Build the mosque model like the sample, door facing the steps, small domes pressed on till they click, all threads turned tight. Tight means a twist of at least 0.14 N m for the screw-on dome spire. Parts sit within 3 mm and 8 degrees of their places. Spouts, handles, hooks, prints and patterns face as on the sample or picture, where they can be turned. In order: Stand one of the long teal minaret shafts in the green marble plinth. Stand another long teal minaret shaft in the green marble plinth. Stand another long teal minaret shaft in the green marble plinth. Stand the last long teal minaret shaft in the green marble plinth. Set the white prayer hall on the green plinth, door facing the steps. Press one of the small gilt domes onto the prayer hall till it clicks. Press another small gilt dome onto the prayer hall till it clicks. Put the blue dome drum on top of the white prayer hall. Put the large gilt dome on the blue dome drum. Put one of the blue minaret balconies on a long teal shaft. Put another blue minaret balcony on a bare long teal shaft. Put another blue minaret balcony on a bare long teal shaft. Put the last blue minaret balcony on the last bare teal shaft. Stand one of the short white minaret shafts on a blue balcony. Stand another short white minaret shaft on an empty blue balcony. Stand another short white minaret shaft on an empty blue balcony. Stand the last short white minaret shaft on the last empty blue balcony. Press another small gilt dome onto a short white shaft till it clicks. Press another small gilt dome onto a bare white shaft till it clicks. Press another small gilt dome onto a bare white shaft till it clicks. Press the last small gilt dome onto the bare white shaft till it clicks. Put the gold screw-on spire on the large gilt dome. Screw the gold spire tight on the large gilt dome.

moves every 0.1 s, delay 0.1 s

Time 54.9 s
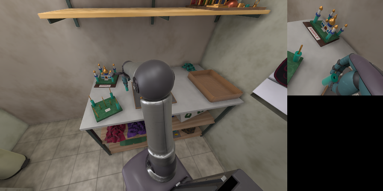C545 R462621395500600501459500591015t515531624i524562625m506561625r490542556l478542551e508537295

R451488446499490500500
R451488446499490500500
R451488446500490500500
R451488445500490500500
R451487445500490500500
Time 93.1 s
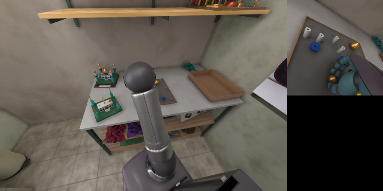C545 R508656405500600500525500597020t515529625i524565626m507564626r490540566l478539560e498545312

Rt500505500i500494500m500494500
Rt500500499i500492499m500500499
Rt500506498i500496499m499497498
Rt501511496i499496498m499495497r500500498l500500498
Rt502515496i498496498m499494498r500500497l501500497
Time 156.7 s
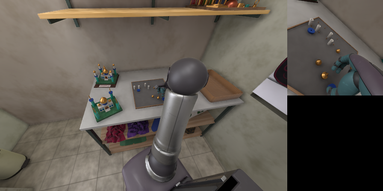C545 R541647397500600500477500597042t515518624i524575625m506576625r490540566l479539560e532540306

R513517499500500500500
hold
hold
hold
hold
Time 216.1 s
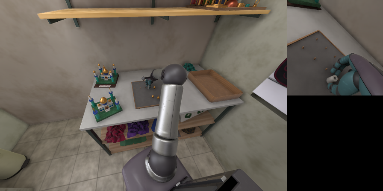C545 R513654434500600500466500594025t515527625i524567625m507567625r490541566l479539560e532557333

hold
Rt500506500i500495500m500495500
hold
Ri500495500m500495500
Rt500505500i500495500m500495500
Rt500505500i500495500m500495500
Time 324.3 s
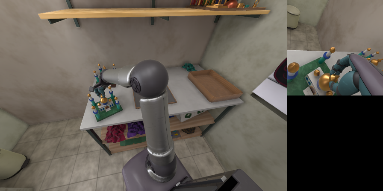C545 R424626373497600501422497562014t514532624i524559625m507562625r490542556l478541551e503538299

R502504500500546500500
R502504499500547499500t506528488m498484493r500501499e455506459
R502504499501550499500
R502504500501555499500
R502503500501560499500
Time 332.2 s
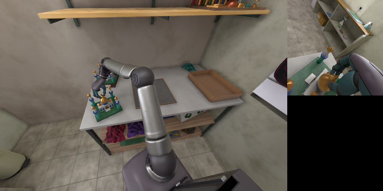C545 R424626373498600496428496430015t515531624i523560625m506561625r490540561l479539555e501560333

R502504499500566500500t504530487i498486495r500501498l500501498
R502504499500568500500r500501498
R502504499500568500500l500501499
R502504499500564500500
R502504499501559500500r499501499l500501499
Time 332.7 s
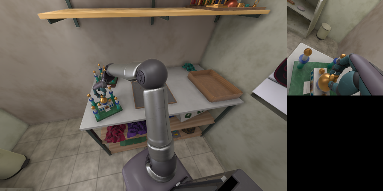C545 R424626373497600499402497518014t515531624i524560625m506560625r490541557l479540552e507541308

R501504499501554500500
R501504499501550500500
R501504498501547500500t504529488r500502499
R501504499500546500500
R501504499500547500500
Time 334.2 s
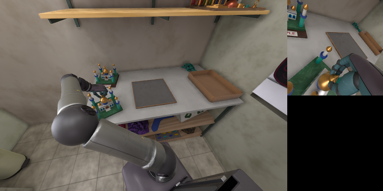C545 R425626373501600504583497556014t515531624i524560625m506560625r490543556l478541551e454565286

R501499499499546499500
R501498499499530500500
hold
Ri496485494
hold
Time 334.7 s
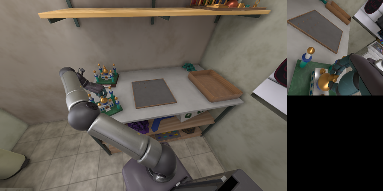C545 R425626373503600502600497508014t515531624i525560625m506561625r490543556l478541551e450575297

Rt503521493i497489496m500490496l500501499
hold
Rt501514496i499493498m500494498
R501499499500500500500t500504499i500498499m499498499l500499501
Rt500499500i500501500m499501500
Rt500497500i500503500m500503500
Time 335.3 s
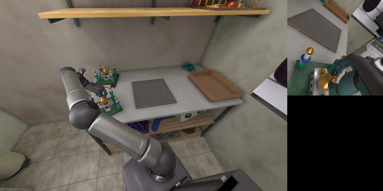C545 R425626373503600502600497507017t516530624i523562625m506561625r490543556l478542551e450575297

Rt500494500i499506500m500507500r500499501
Rt499494500i500507500m500508500r500498504l501498503
Rt499497500m500505500l501498506
Rt499500500i501502500r500499506
R502499500500498500500
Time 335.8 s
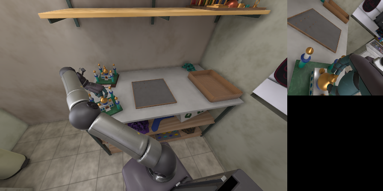C545 R425626373503600502600497507030t516524624i523569625m506569625r490541559l478539554e450575297

R502499500500491500500r500500502l500500502
R502499500500480500500r500500502
R502499499500462500500r500500502l501500502
R502499499500448500500
R502499499500438500500r500500502
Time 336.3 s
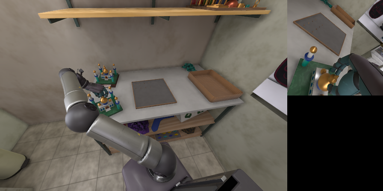C545 R425626373503600502597497525030t515524624i524569625m506569625r490541564l478539558e451571292

R502499499500434500500
R502499499501432500500r500499501
R502500498501431500500
R501500498501431500500
R501500498501433500500
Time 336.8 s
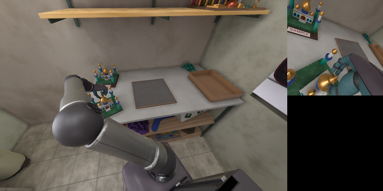C545 R425626373500600503534497594030t515524624i524569625m506569625r490540566l479539559e472548277

R501499499501437501500
R501499499501442501500
R501497499501447501500
R502497500501450501500
R502496501501453502500
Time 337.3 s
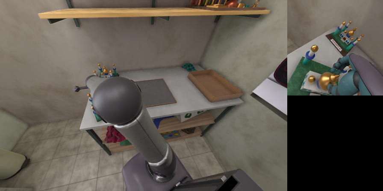C545 R425627373499600501454498589030t515524624i524569625m506569625r490540566l479539559e494538288

R502496501501453502500
R502496501500451502500
R501496501500448502500
R501496501500443502500
R500496501499438502500e512523556
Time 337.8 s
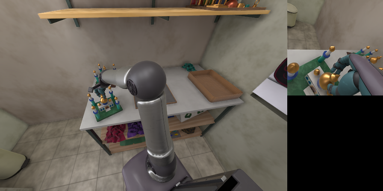C545 R425627373499600500409499541030t515524624i524569625m506569625r490540566l479539559e506540305

R501496501499434502500e503531560
R501497501499432502500e494538562
R502498501499431502500
R502499501499434502500
R503499501498445501500
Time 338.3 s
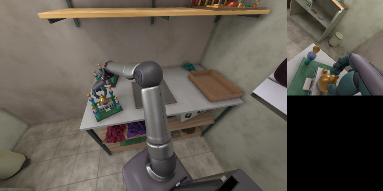C545 R424626372498600498411498454030t515524624i524569625m506569625r490540566l479539559e504554328

R503499501498459500500
R503499500499475500500
hold
hold
hold
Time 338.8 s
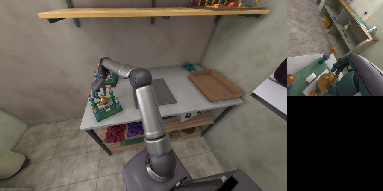C545 R425626372499600497441497419030t515525624i524569625m506569625r490540566l479539559e498563335

hold
Rt500505500i500495500m500495500
hold
Rt500505500i500495500m500495500
Rt500504500i500495500m500495500
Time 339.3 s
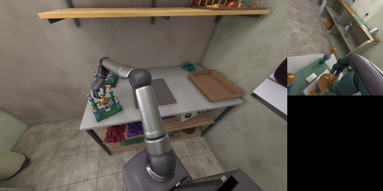C545 R425626373499600496441496419021t515529624i524564625m506564625r490540566l479539559e498563335

Rt500499500i500495500m500495500
Ri500495500m500495500
Rt500502499i500499499m500499499
Rt501515496i499495498m500495497r500500499l500500499
Rt502527491i498490496m500490495r500500497l500500497
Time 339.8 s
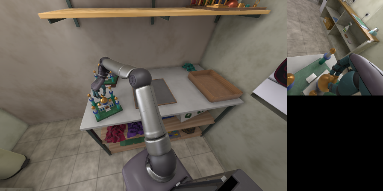C545 R425626373499600496441496419017t515529624i524561625m506562625r490540566l479539559e498563335

Rt503532487i497486495m499485493
R501500499500501500500r500500497
R501502499500508500500i497486495r500500497l501501498
R500504499500518500500t503529488l501501498
R500505499500535500500r500500497l501501498
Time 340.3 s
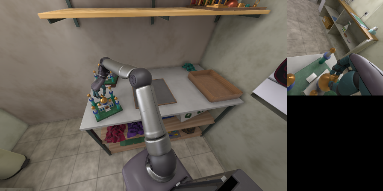C545 R425626373499600496436496423014t515532624i523560625m505561625r490540561l479540555e499562334

R500505499500550500500r500500497l500500498
R501504499500561500500
R501504499500566500500r500501498l500500498
R501504500500568500500
R501504500500568500500
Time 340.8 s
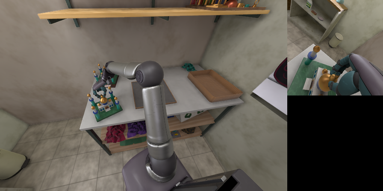C545 R424627373497600498402497480014t516532624i523560625m505561625r490540558l479540553e506549323

R502504500501564500500r499501499l500501499
R502505499501559500500
R502505499501554500500
R502505499501550500500t502529488r500501499l500501499
R502504499500547500500
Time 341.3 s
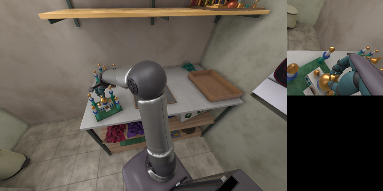C545 R424627373497600500419497559014t516532624i523560625m505561625r490541557l478541552e503539301

R502505500500546500500e459503458
R502505500500547500500
R502504500501549499500
R502504500501554499500
R502504500501560499500
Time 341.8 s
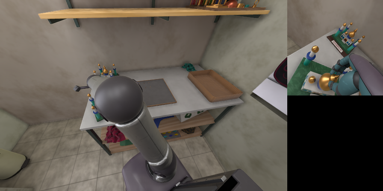C545 R424627373497600501478498598014t516532624i523560625m505561625r490542556l478542551e485541282

R502504500501565499500
R502503500501567499500
R502503499501568498500
R502503499501569498500t501529488r500501500
R502504499500569499500
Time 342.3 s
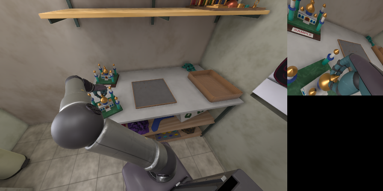C545 R424626374500600504562497578014t515532624i523560625m505561625r490542556l478542551e461557278

R503504499500569499500
R503502498499561499500
R503500497499548499500
R503498497499531499500t508529488
R503498497499517500500t511529488
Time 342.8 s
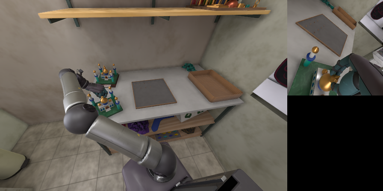C545 R425626373503600503599496514013t507532623i523558625m505563625r490543556l478542551e450574295

R502499497499508500500
R501499499500498500500
Rt513529488m500483492
hold
hold
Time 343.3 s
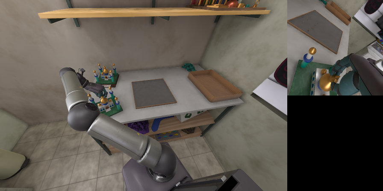C545 R425626373504600502599496511014t509532623i523558625m506563626r490543556l478542551e450575296

hold
Rt509521493i498491497m499487495
Rt503506499i500497499m500496499
Rt500499500i500501500m500501500
Rt500497500i500503500m500503500
Rt501495500i500506500m500505500
Rt504493500i500509500m500506499r500498504l500499501
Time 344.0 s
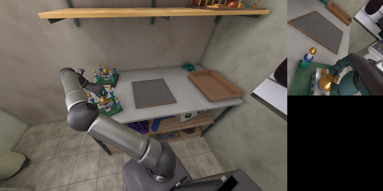C545 R425626373504600502599496512018t509530624i524560625m507566626r490543556l478542551e450575296

Rt504495501i500509500r500499504l501498505
Rt504498500i500504500m500501499r500498507l500498504
R502499500500499500500t502500500m500499500l501499506
R502499500500492500500m500498500r500499505
R502499499500481500500r500500502l501499504
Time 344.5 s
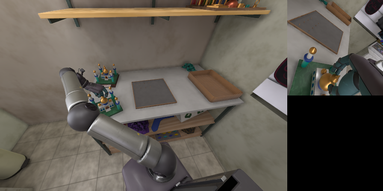C545 R425626373504600502599496512030t514524624i524569625m507570625r490541563l478540556e450575296

R502498499500465501500r500500502l500500502
R502498499501450501500l500500501
R502498499501441500500
R502499498501439500500
R501500498501448499500
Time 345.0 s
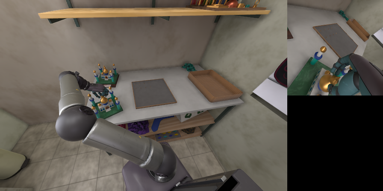C545 R425626373501600504578497562029t514524624i524569625m507569625r490540566l479539559e458560280

R501500498501461500500
R500500499501476500500
R501499499
hold
hold
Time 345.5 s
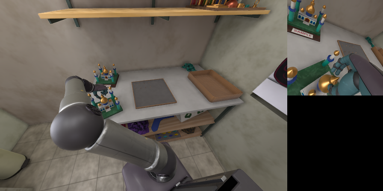C545 R425626373500600505544496590029t514524624i524569625m507569625r490540566l479539559e466552276

hold
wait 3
R502499501
hold
hold
hold
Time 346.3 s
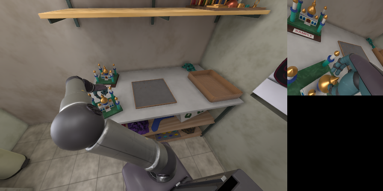C545 R425626373499600505544496590029t514524624i524569625m507569625r490540566l479539559e466552276

Rm500499500
Rt501504500i500496500m500495500
hold
Ri500496500m500495500
Rt500498500i500496500m500495500
Ri500496500m500495500
Ri500496500m500495500
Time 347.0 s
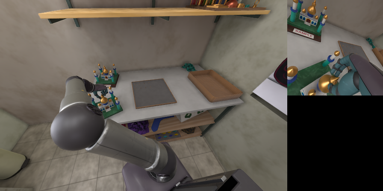C545 R425626373499600505544496590022t514525624i524563625m507562625r490540566l479539559e466552276

Ri500496500m500495500
Ri500496500m499500500
R501500499i500495500
Ri500495500m500501499
Ri500495500
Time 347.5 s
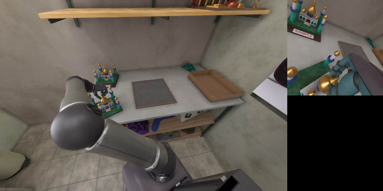C545 R425626373499600505544496590019t514524624i524556625m506560625r490540566l479539559e466552276

Rt501502500i500499500m500499500
Rt502514498i498495498m500494498r500500499l500500499
Rt503524493i497490495m499489495r500500497l500500497
Rl501500497
Rt502521494i498488496m499488495r500500497
R502500500500505500500r500500497l501501498
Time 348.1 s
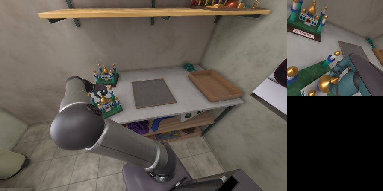C545 R425626373499600505544496590014t515528624i524555625m506559625r490540563l479539557e466552276

R502503500500513500500t501520494l500500498
R502504499500520500500i497490496r500500497l500500498
R502504499500524500500t502523492m500487494r500500497l500500498
R502504499500525500500t504526491i497489495m500486493l500501498
R502504499499525500500t505529489i496488494m499484492r500501497l500501498
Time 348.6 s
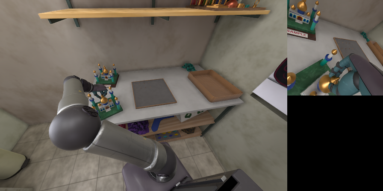C545 R425626374500600505558496581013t513528624i524553625m506559625r490540560l479540554e462556277

R502504499499526500500t507530489i496488494m498482492l500501498
R502503499499526500500
R502503498500521499500t511530489m498482491r499501499l500501499
R502503498500514499500
hold
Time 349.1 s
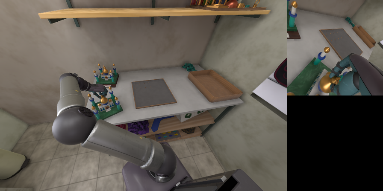C545 R425627374502600505582496558012t509529623i523551624m507560626r490541557l478541551e455564282

R502503497t512530489r500502499
hold
hold
R502504498499508500500t509531487i498488495m503481490
R502505498499515500500t509533486i498487494m503480490
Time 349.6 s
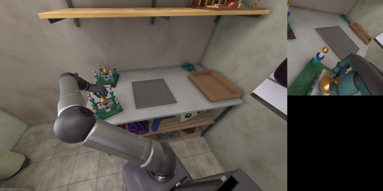C545 R425627374503600505585495553011t513530624i522551624m502560625r490543556l478542551e454566283

R502506498499515500500t509535485i497486494m502478489
hold
hold
Rt500528487i500488495m500476488
Rt498519490i501483492m500490495
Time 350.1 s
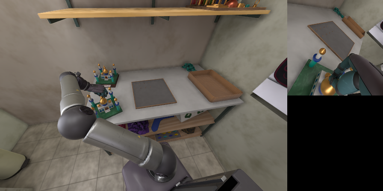C545 R425628373504600503591495540000t522546619i518550624m505545619r490543556l478542551e452569286

Rt498519490i500482492m500495499
R501498500t498520490i498479491
R501496500t498521489m500496499
R501493500t498522489m500495498
R501493500t499523488i493478490
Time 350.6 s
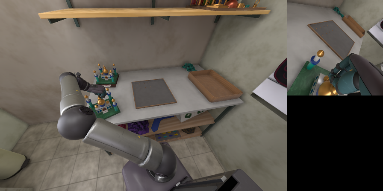C545 R425628373503600503591496540000t521545620i524552626m505541619r490543556l478542551e452569287

Rm499494497
Rt498515492i495482492m500498499r500501498l500501498
Rt497508496i496488495m500501501
R501500499500502500500t496500499i499492497m501505503r500501498
R501503500500508500500t496493501i502495498m501507504
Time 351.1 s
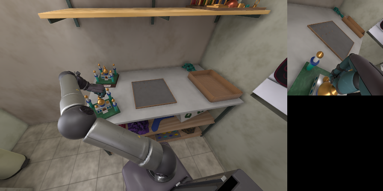C545 R425627373503600503591496540000t519544621i522552626m505541621r490544554l478543549e452569287

R502505500500514500500i501496499r500499502l501499502
R502505500500518500500i500501500m501506502r500498504l501498504
R502502500500520500500m500503501r500498505l501498504
R501498499500520500500t498507498i498497499m500498499r500499504l501499503
R501495499500519500500t500519492i496490496m499491495
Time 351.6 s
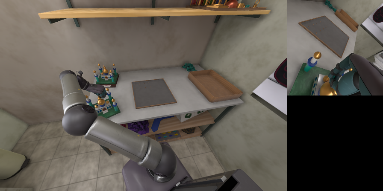C545 R425628373504600503597495524000t517539621i524550625m506548624r490542558l479541552e450573292

R502495500500513500500t502528485i495485492m498487491r499500499l500500499
R502497500t501519491i497490495m498491495r499501497l500500498
R502498500t500509496i499495498m498496498
Rt499500500i499500500m498501501r500501498l500501498
Rt499493502i501502501m498504502r500501498l500501498
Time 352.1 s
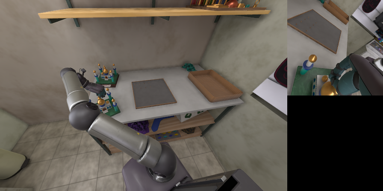C545 R425627373505600502600495507000t516543620i523549625m507546623r490542557l478541552e450576297

Rt499493501r500501499l500501500
R501491501t499492501i501504501m500506501r500500501l500500501
R501480503t499486502i501517503m501516502r500500503l501498505
R502469498500497501500t499480502i501522501m501524501r500499506l501497505
R503463489500493501500t500482501i501522500m501522500r500498508l500499504
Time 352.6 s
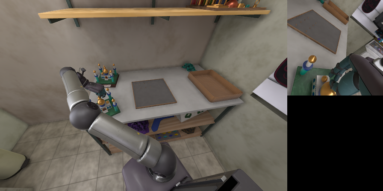C545 R425624374505600502600495507014t515530623i525560628m506558626r490543558l478540553e451576299

R504466479500488501500t500489501i499516499m500514500r500498506l500500502
R504473473500482501500i499506498m500506499l500500502
R505482471499479500500r500500502
R505487471499476500500i499499499r500500501l501500502
R505489471499476500500t500501500l501500502
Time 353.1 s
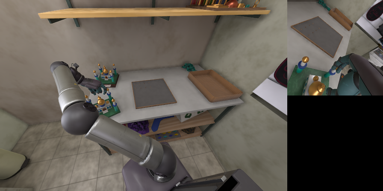C545 R426613366503600503596496527046t515516624i524577626m506577625r490541565l478539558e456563284

R505489471500476501500
R505490471500476501500
R505490471500476501500i500499499
R505490471499476500500
R505490471499476500500
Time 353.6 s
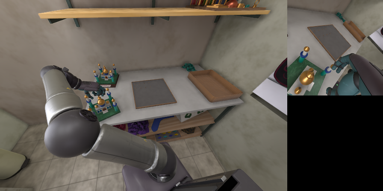C545 R427609355501600503582498557046t515516624i524577625m506577625r490541566l479539559e468551269

R505490471499476500500
R505490471499476500500
R505489471499476500500
R505490471499476500500
R504490471499475501500
